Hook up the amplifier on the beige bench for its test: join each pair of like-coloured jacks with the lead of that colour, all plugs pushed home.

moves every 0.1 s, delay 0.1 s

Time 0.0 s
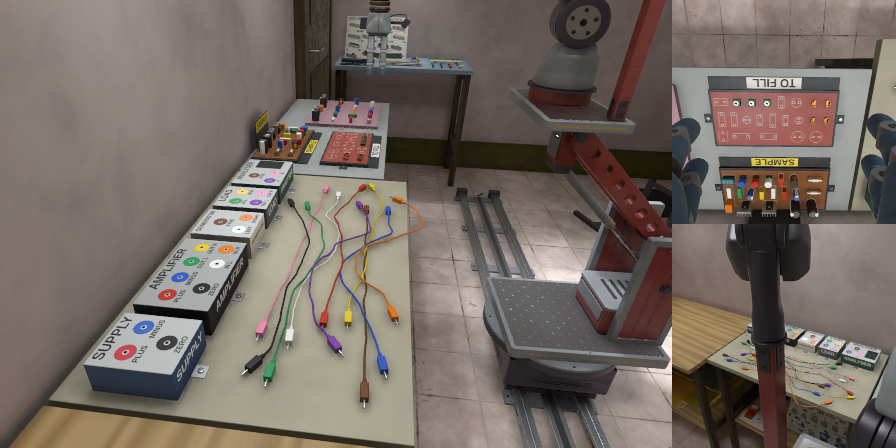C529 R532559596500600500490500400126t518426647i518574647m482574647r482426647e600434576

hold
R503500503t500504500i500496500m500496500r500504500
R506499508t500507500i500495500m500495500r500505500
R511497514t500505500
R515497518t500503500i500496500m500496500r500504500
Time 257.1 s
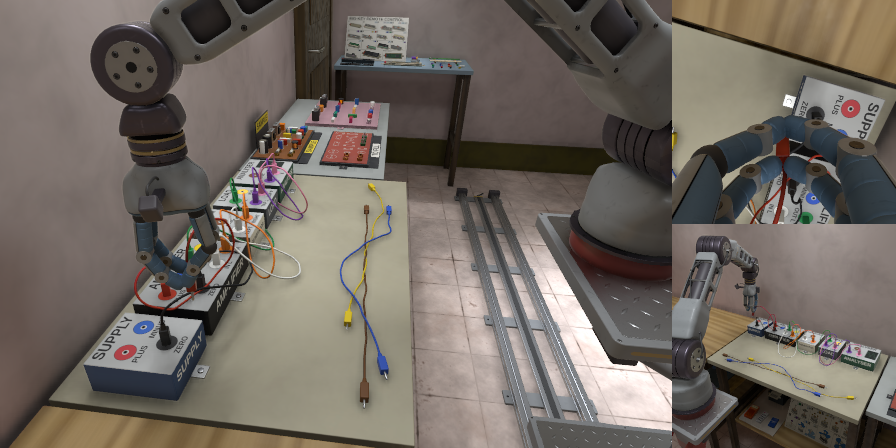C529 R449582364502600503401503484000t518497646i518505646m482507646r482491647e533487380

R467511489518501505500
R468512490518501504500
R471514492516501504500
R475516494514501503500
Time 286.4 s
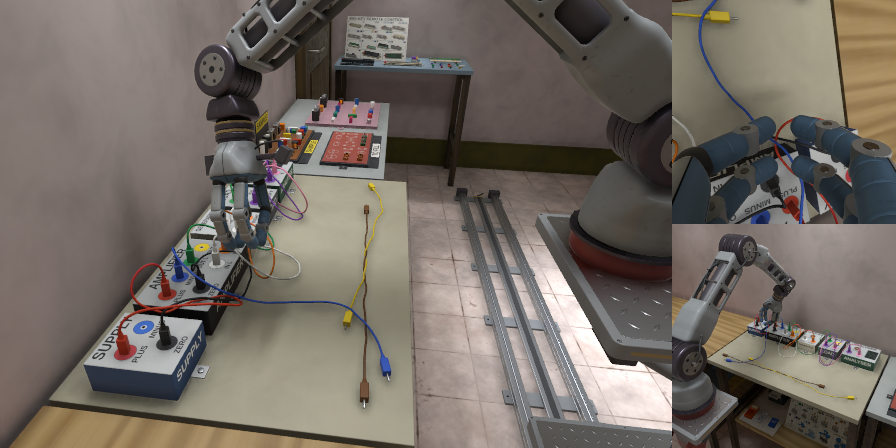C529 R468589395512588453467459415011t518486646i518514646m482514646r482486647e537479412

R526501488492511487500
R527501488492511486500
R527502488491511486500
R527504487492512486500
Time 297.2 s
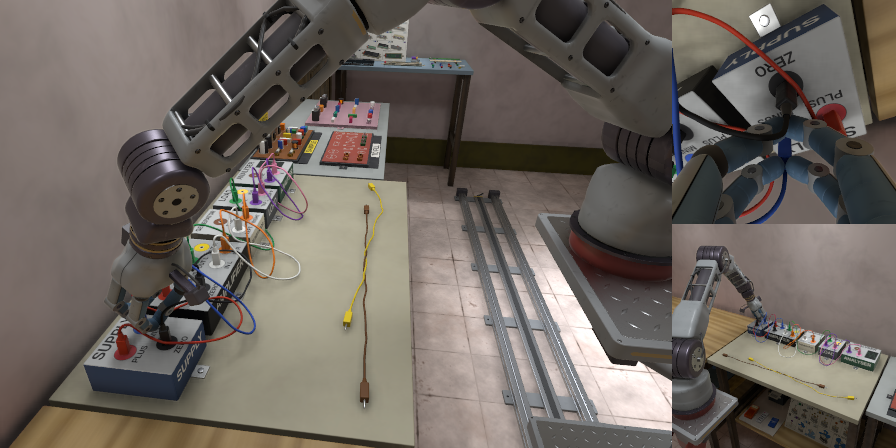C529 R434605371467592521446500416000t518497646i518505647m482509646r482493646e530493377

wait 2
R500506500
R500509500
R500511501
R500512501
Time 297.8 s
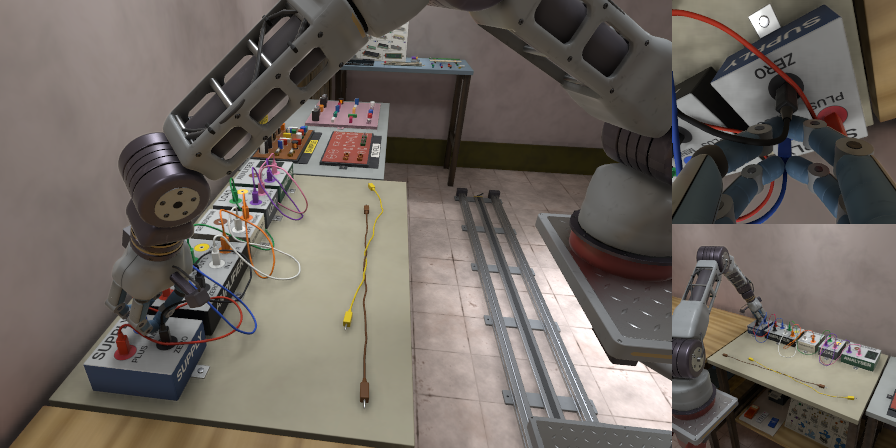C529 R434605371467592522446500416000t518497646i518505647m482509646r482493646e530493376

R500514501
R500515501
R500514501
R500512501
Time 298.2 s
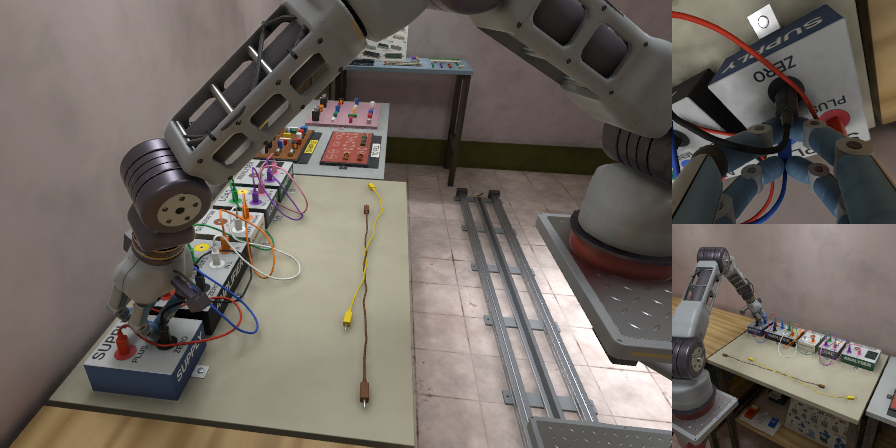C529 R434606371466592522446500416000t518497646i518505647m482509646r482492646e529494376

R501512501
R502512501
R502512500
R501512500
R500512501
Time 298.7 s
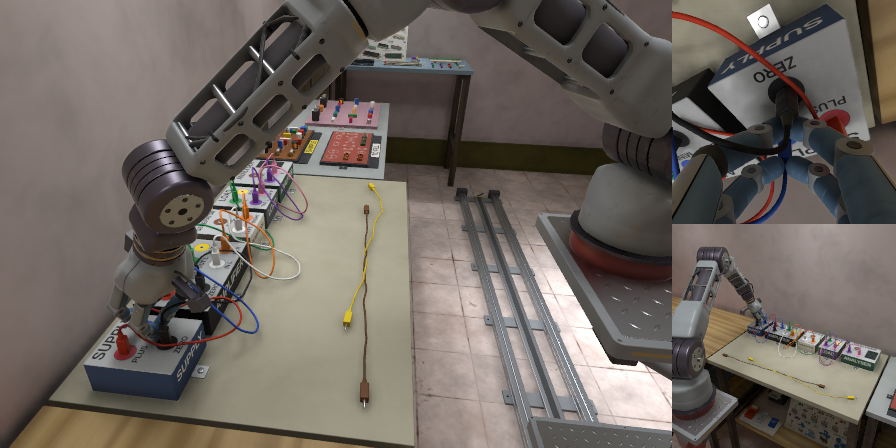C529 R434606371466591522446500416000t518497646i518505647m482509646r482492646e529494376

R499512502
R499508502
R499504501
R500503501
hold
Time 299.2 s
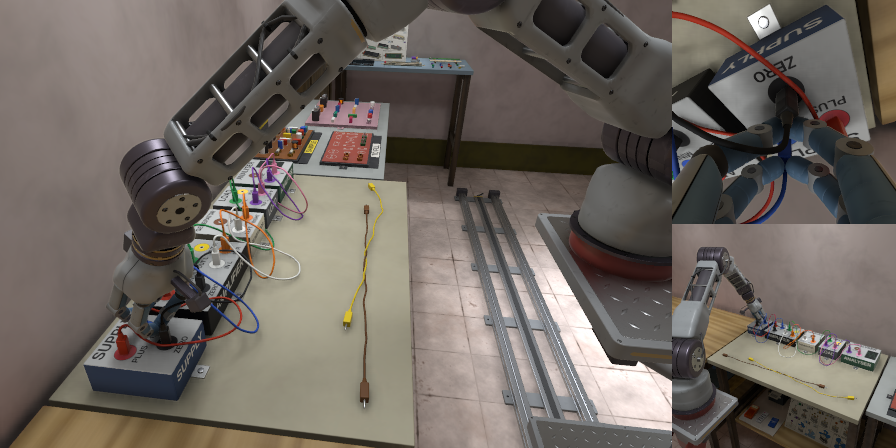C529 R434606371467592522446501416000t518497646i518505647m482509646r482493646e529494376

hold
R499502501t501529479i500456463m500458468r500542467
Rt501514490i500475482m500475485r500524484
R499501500t500493499i500502497m500500498r500499498
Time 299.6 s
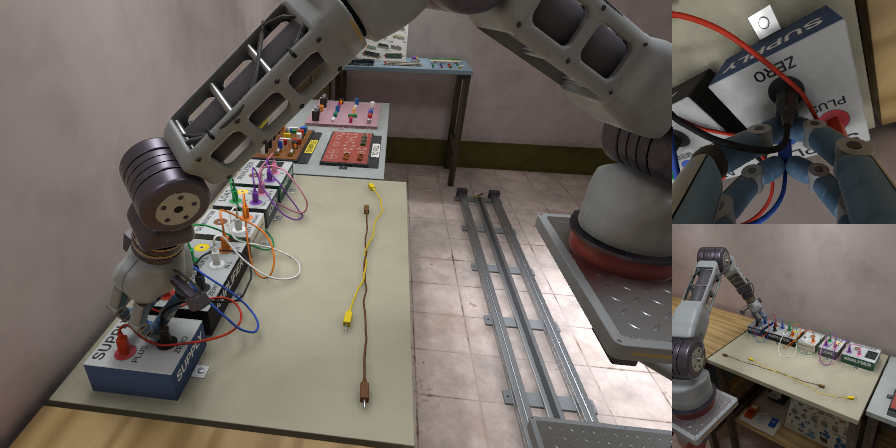C529 R434606371467592521446500416000t518496646i518505647m482509646r482493646e529494376

Rt500486501i500513500m500509501r500489501
R500499501i500515501m500511501r500488501
R500496501i500516501m500511501r500488501
R501490500i500511500m500504500r500496500
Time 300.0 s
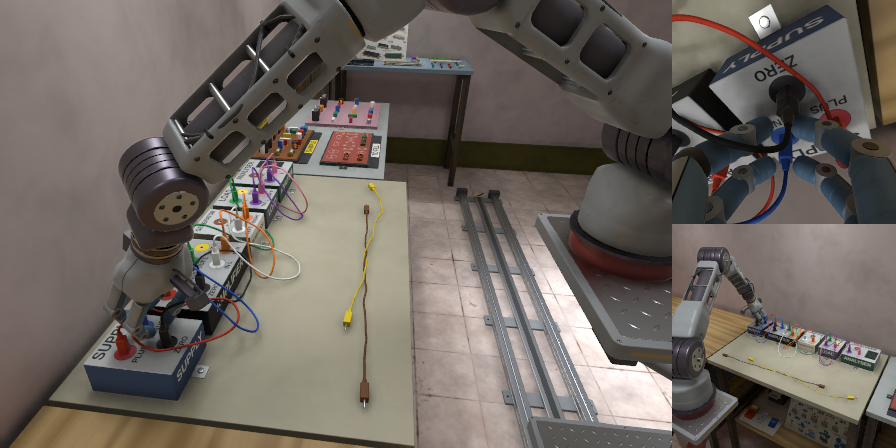C529 R434606371468592521446501416018t518483647i518517646m482518646r482482646e529494377

R502484500500499499500i500508500
R505482502502497497500r500502500
R507484506504494494500i500502501m500499500
R510487509506491491500i500497501
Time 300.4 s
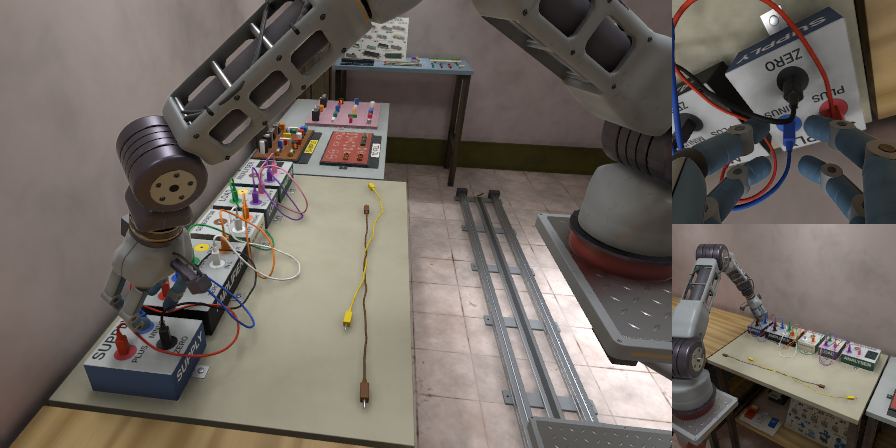C529 R436599372470593522450505413026t518482647i518524646m482519646r482482646e531490377

R511487513508489489500i500495500
R513489516509487488500i500494500
R515490519509487488500t500502500i500498500r500501501
R517492522509487488500t500504500i500496500m500496500r500504500
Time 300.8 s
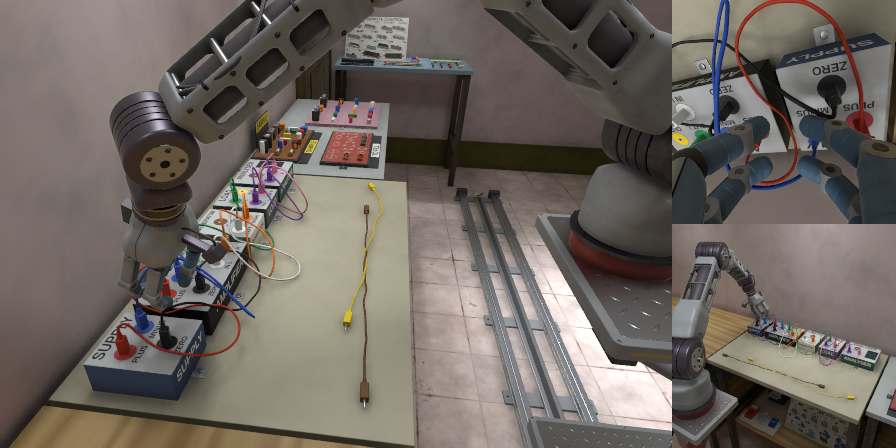C529 R441595379481594529468522408021t518482647i518519647m482518646r482482647e533487379

R518493523509488488500i500495500
R519494526509488488500t500502499i500498499m500499500r500502499
R520493528509488488500t500507497i500490496m500492497r500509497
R521495530509487488500t500501500i500498500m500498500r500500501
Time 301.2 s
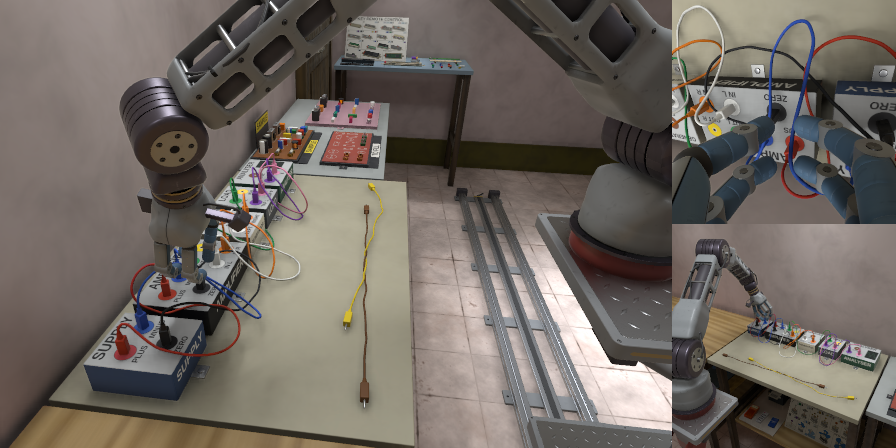C529 R449592389490592538489537408011t518487646i518515646m482515646r482487646e534484382

R521496531509487488500t500499501m500499501r500499501
R522496533509487488500
R523497535509488488500
R524497536509488488500
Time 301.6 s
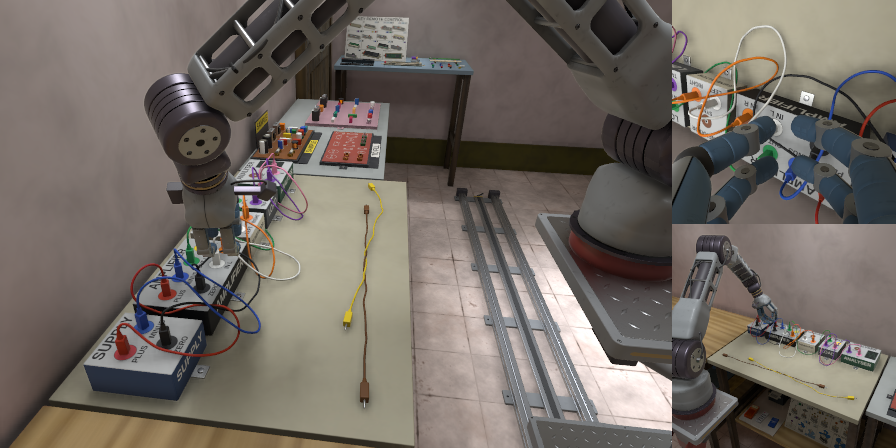C529 R459590403497588548513548413011t518486647i518514647m482514647r482487647e536481385

R524498538509488488500
R525499539509487488500
R526499541509487488500
R526499542509487488500
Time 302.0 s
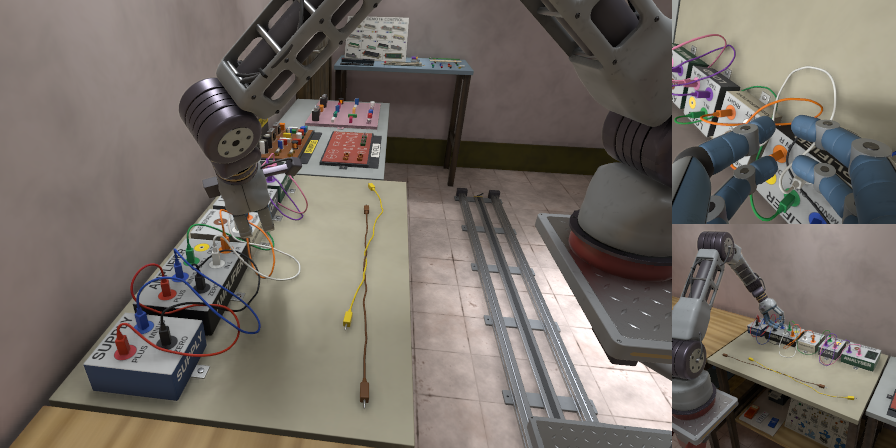C529 R469589419502581559537554424012t518486647i518514647m482514647r482486647e539477390

R526501543510488488500
R527501545510488488500
R528501546509488488500
R529502547509487488500
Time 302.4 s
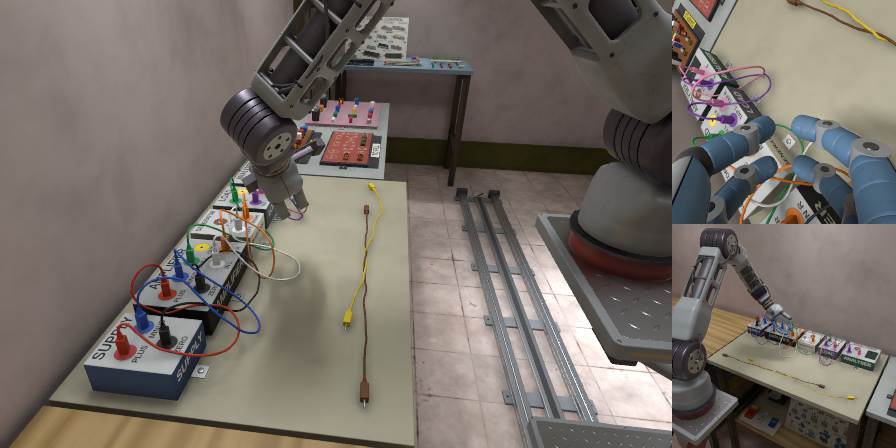C529 R480589438503572569558555440012t518486647i518514647m482514647r482486647e541474397

R528503547509487489500
R528503547509488489500
R528504548509488489500
R528505548509488489500
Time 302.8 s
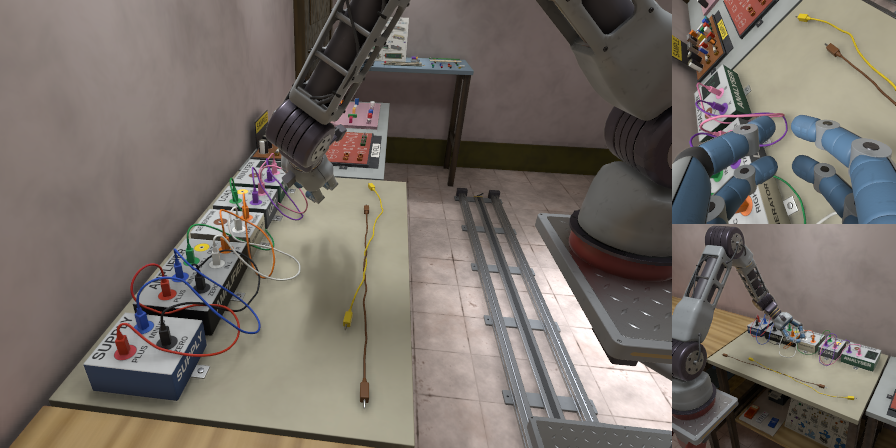C529 R491590458501563578576551459012t518486647i518514647m482514647r482486647e543472405

R528506547508488489500
R528506547508489489500
R528507548508489489500
R528508548508489489500
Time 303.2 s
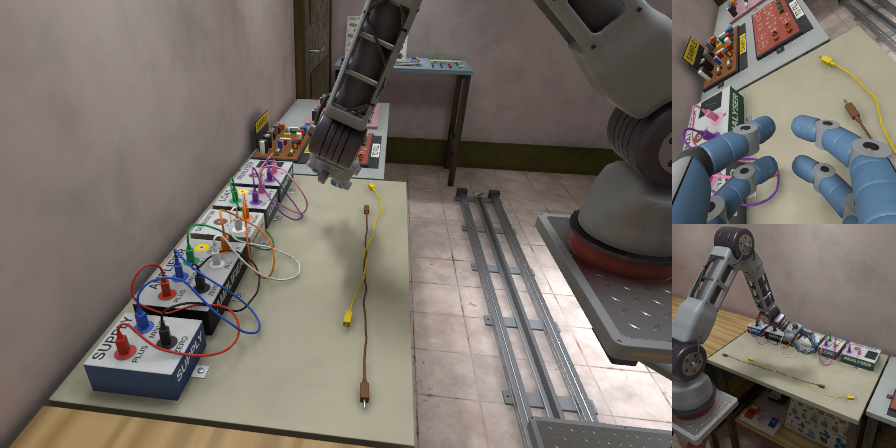C529 R503593478497554584588541477012t518486647i518514647m482514647r482486647e543473416

R528508547508488489500
R528509547509488490500
R527511547509488490500
R527513548509488489500
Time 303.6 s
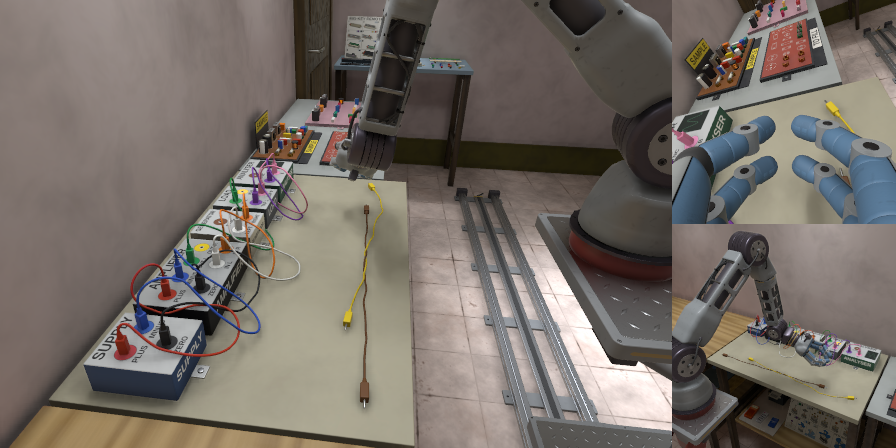C529 R514596497490544589596529497012t518486647i518514647m482514647r482486647e544477431

R527515547508488489500
R525517545508488489500
R523519541509488489500
R519520533508489490500
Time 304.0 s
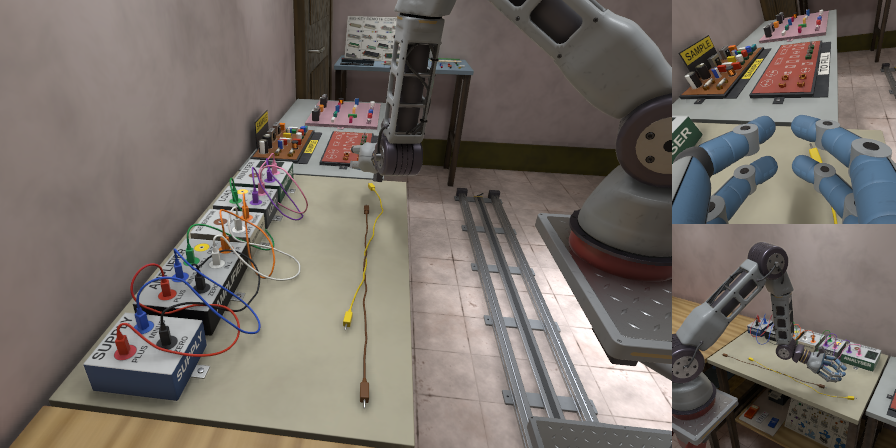C529 R524603516481536591598512516012t518486647i518514647m482514647r482486647e547486451

R514520524507490492500
R508518514505492493500
R504516507504495495500
R501509503502497497500
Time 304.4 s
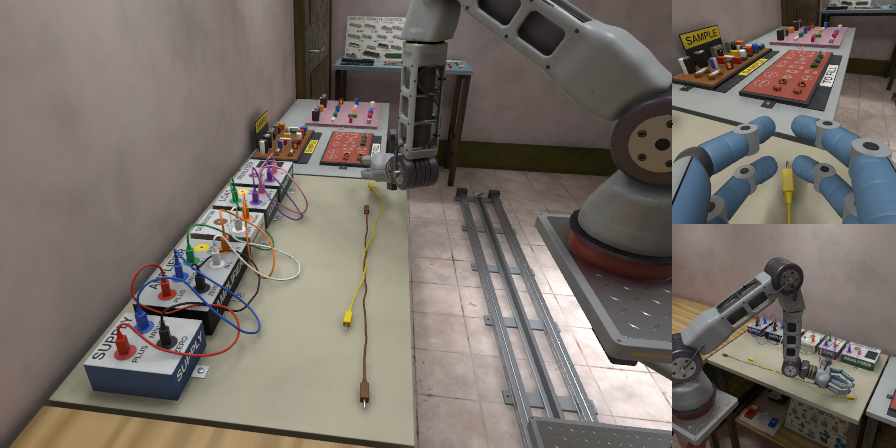C529 R528610523474531591596501527012t518486647i518514647m482514647r482486647e548496462

R500503501501499499500
hold
hold
R500505497
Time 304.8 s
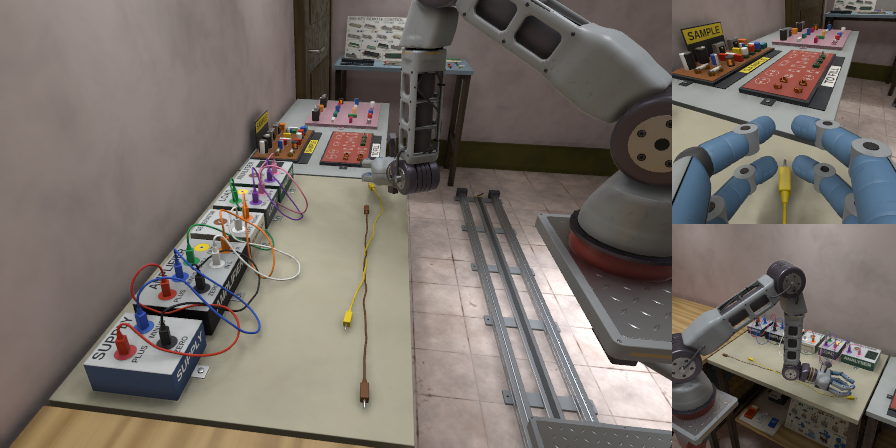C529 R528611523473531591596500528012t518486647i518514647m482514647r482486647e548497462

R501511495500501500500
R501516495
R501516497500502500500
R500516498
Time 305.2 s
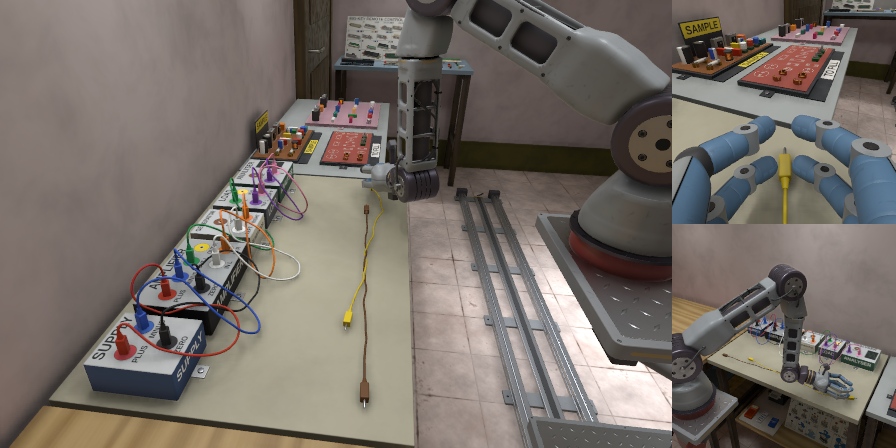C529 R528616521475531592596500526012t518486647i518514647m482514647r482486647e545502463

R500514499
R501511499
R500508500
R500504500
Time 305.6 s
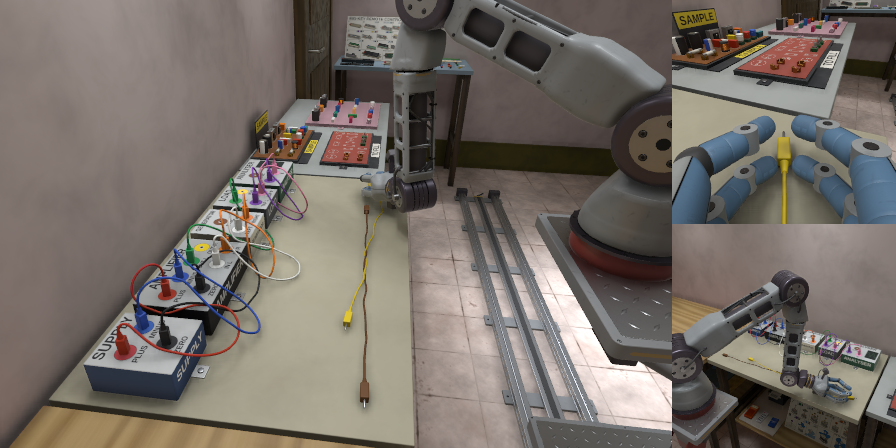C529 R529621521475531592597500526012t518486647i518514647m482514647r482487647e543507464

hold
Rt500502500i500498500m500498500r500501500
Rt500505500i500495500m500495500r500505500
Rt500505500
Rt500505500i500495500m500494500r500505500
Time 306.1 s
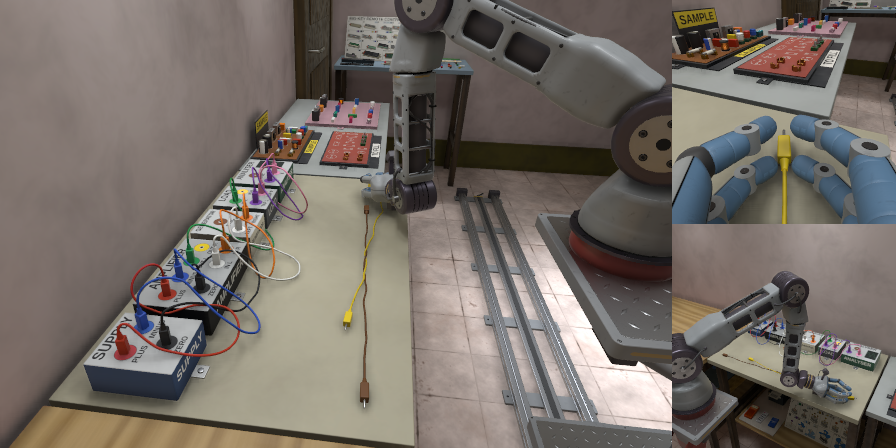C529 R529621521475531592597500526006t518489647i518511647m482513647r482487647e543507464

Rt500505500i500495500m500493499r500506499
Rt500505500i500495500m500492499r500507499
Rt500501499i500498499m500495498r500503499
Rt500509495i500486493m500483492r500515493
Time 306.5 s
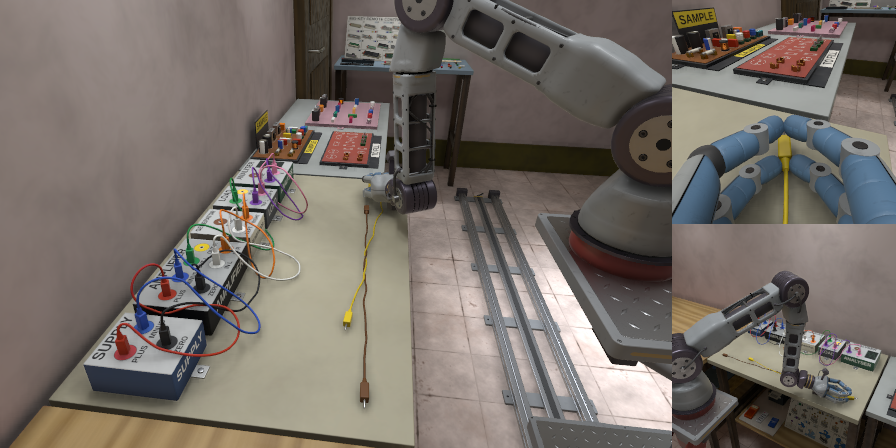C529 R529621521476531592597500526000t518494647i518507647m482511648r482491647e543507464

Rt500503498i500494497m500491496r500507497
hold
Rt500515492i500479488m500475487r500522488
R499501500499500500500t500527483i500463473m500459471r500538473
R499499501495500499500t500533476i500456462m500452460r500545462
R499498501492500498500i500457463m500453461
R500498502491500498500t500531477
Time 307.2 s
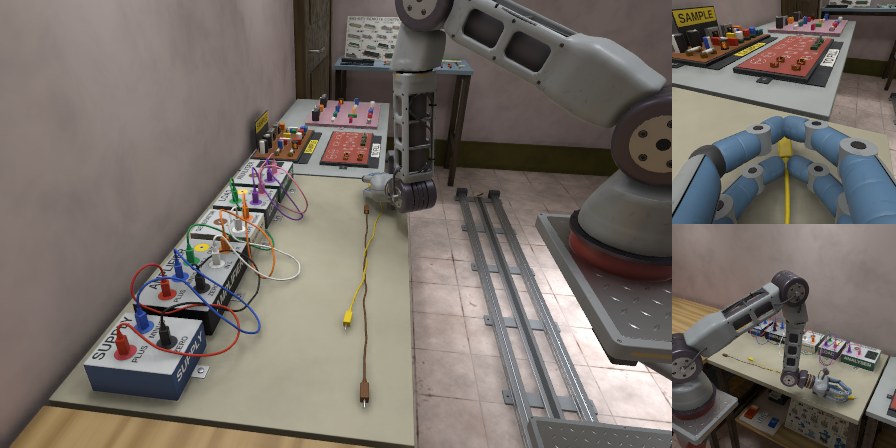C529 R528621521476534591597500526000t518496645i518505645m482509647r482493646e544504463

R500498502492500498500
R500499501494500499500
hold
R500498500497500499500
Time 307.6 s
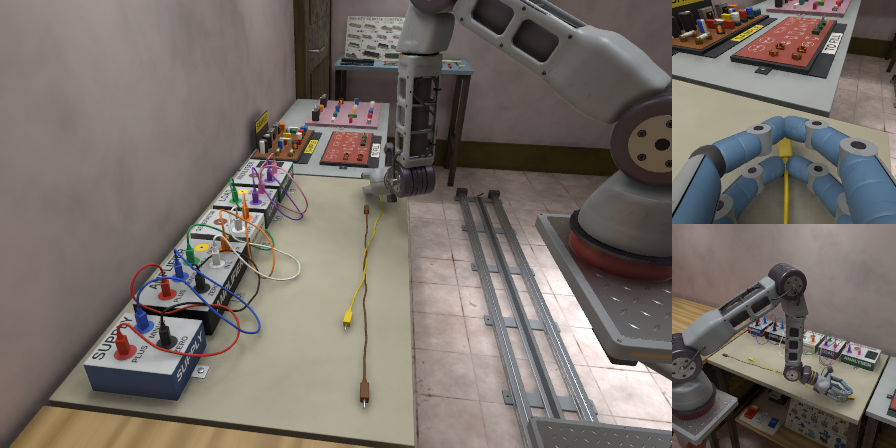C529 R528620522477543587597500526000t518496645i518505645m482509647r482493646e547499463

R500494500497500499500
R500489499
R499485496499500500500
R497480492499503502500
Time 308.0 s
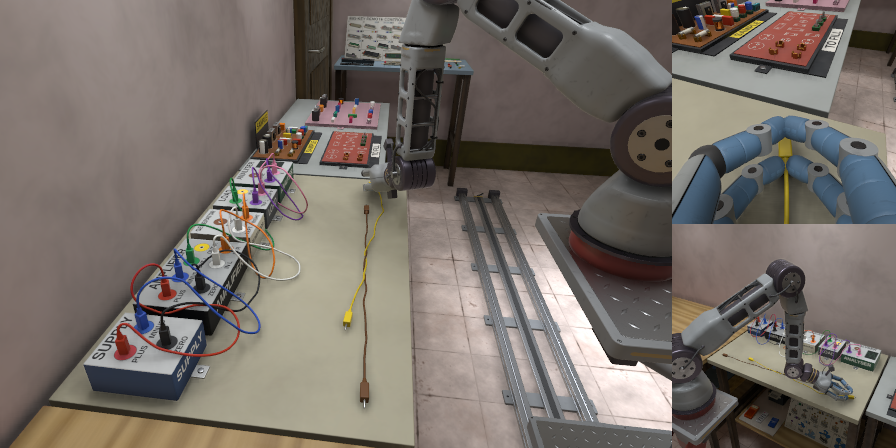C529 R528618521477546586597500526000t518496645i518505645m482509647r482493646e549494461

R495476487498506505500
R492475481497511508500
R490475476496514510500
R486476473496515511500
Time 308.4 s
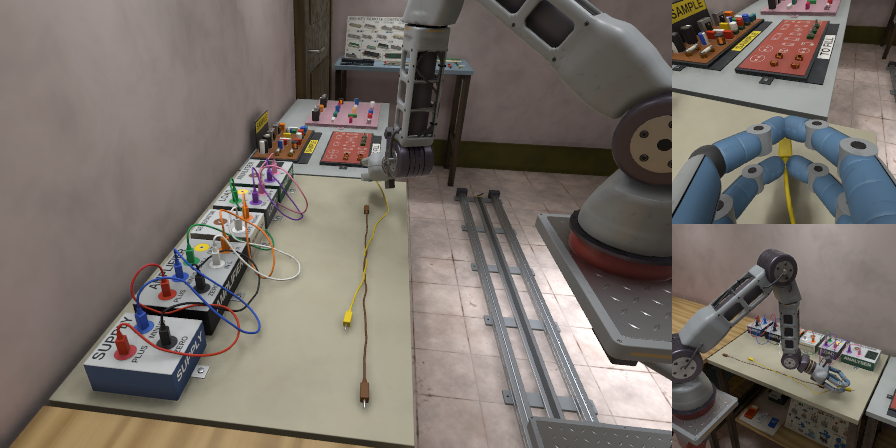C529 R526608515483547586598509515000t518496645i518505645m482509647r482493646e548484450

R486477471496515511500
R484480470496516512500
R483482470496516512500
R482484470496516512500
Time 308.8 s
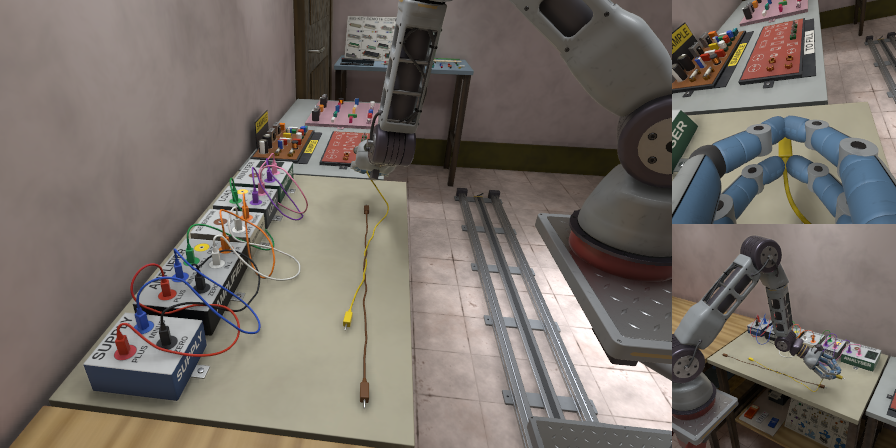C529 R521599503493550586596526493000t518496645i518505645m482509647r482493646e547476435

R482485470496516511500
R482487471496516511500
R482488471496516511500
R482488471496516512500
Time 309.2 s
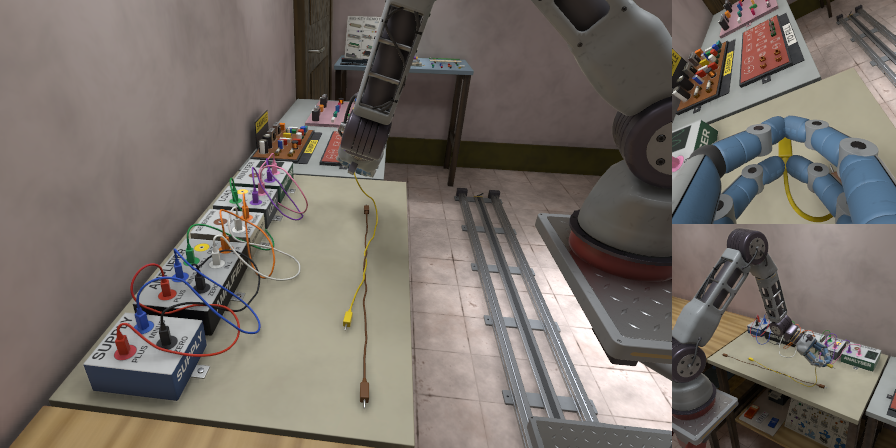C529 R513593491504555584587540470000t518496645i518505645m482509647r482493646e546472424

R481489472495516512500
R482490473495516512500
R481491473496516511500
R481492473496516511500
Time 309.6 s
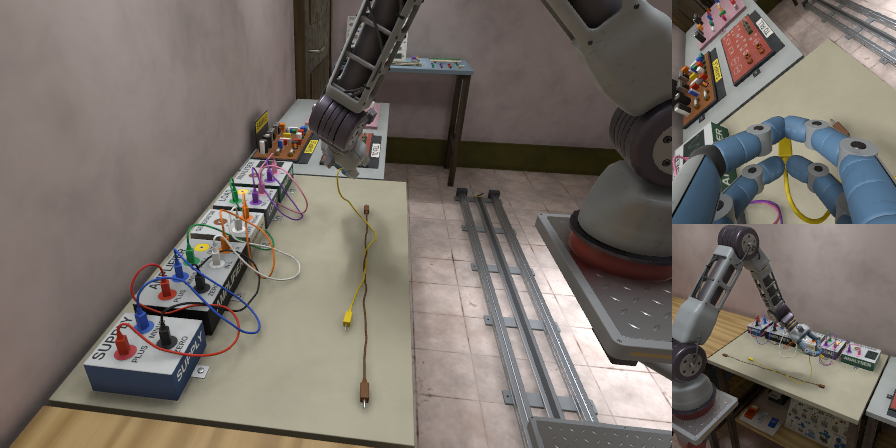C529 R506589479512561578570550450000t518496645i518505645m482509647r482493646e546470417

R481493473496516511500
R481493474496516512500
R481494475496515512500
R481494476496515512500
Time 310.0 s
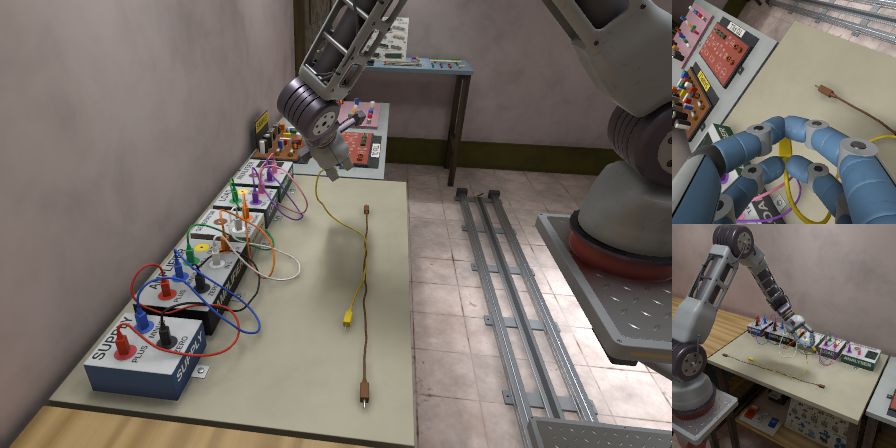C529 R498586468518568571548557433000t518496645i518505645m482509647r482493646e545470412

R481494476495516512500
R480496476495516512500
R481496477496516511500
R481496478496516511500
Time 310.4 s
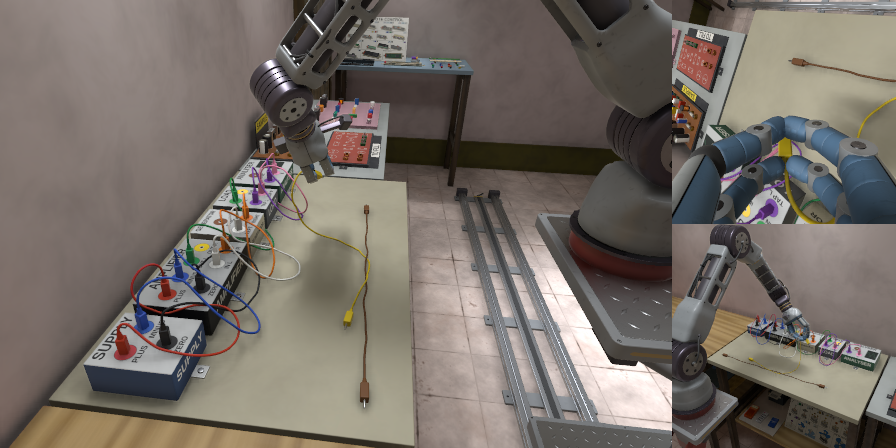C529 R491584458521575562522558422000t518496645i518505645m482509647r482493646e544471409

R481496478496515512500
R481497479497516512500
R480498480498516511500
R480499481499516511500
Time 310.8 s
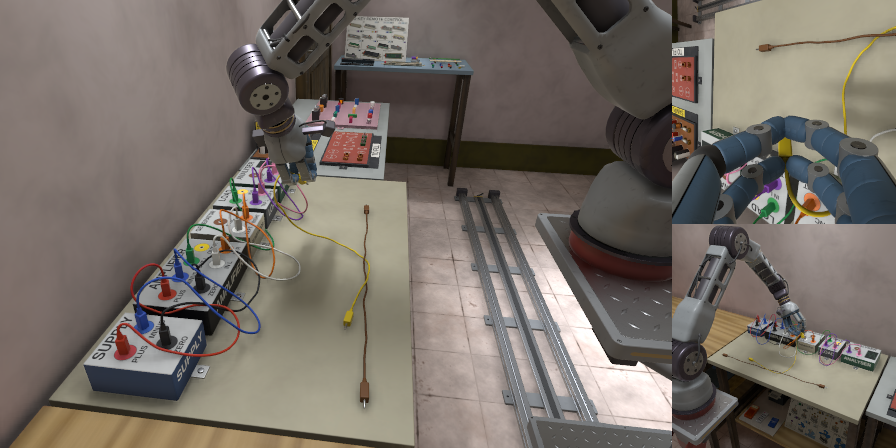C529 R483583449521582554494556417000t518496645i518505645m482509647r482493646e542473407

R480499480500517511500
R480499481501517511500
R480499482501517511500
R481499483501517511500
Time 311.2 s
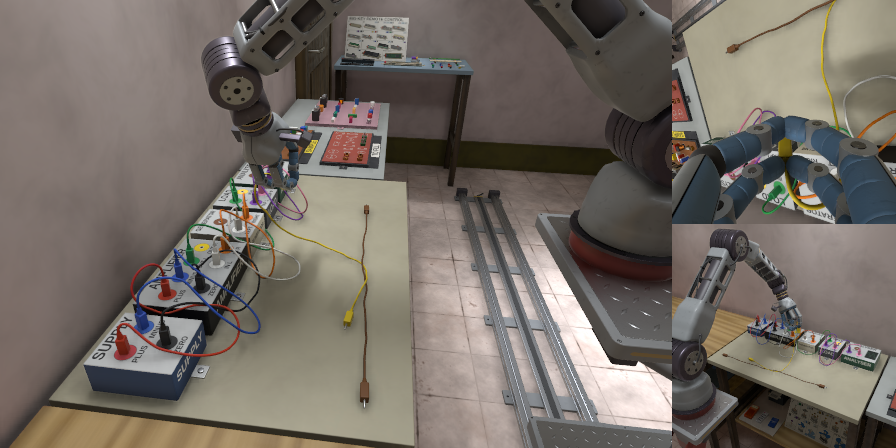C529 R475583441521585549466553422000t518496645i518505645m482509647r482493646e539476404

R480500484501517511500
R480501485501517510500
R480501486501516510500
R480501487501516511500
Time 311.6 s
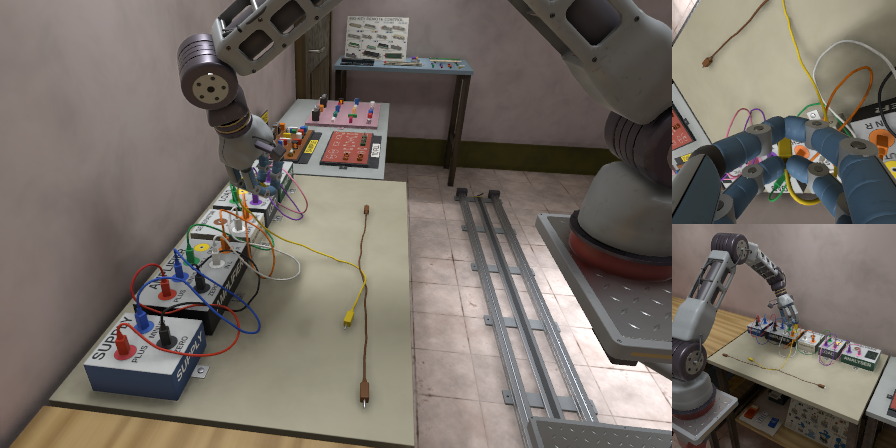C529 R466583434519587545441547434000t518496645i518505645m482509647r482493646e535480402

R480502488501517511500
R480502488501517511500
R480503489501517511500
R481503491501517511500
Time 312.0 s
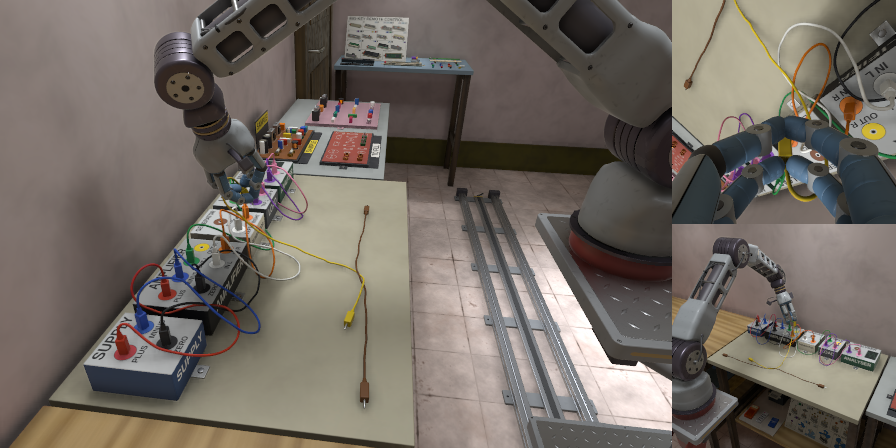C529 R458584429516589543421538452000t518496645i518505645m482509647r482493646e532485401

R481504493501517511500
R481504494501516511500
R481504494501516511500
R481505495500517510500
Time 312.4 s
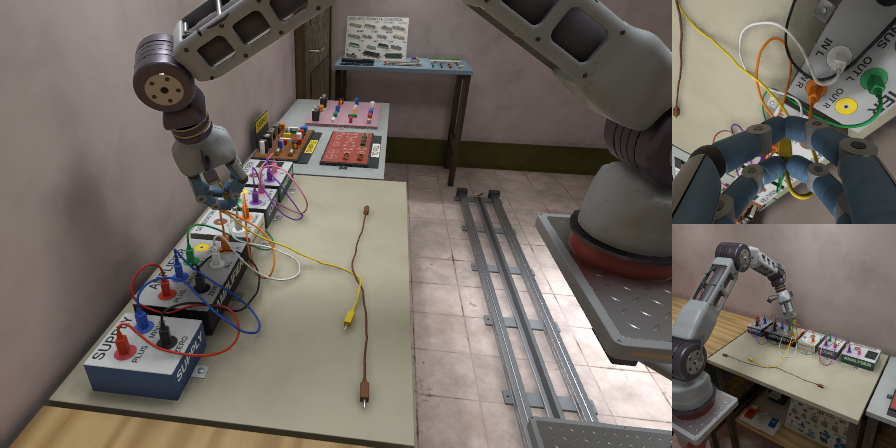C529 R450585426512591540407525473000t518496645i518505645m482509647r482493646e528490400

R481505497500517511500
R482507499501517511500
R483507500501516510500
R485508501501514509500
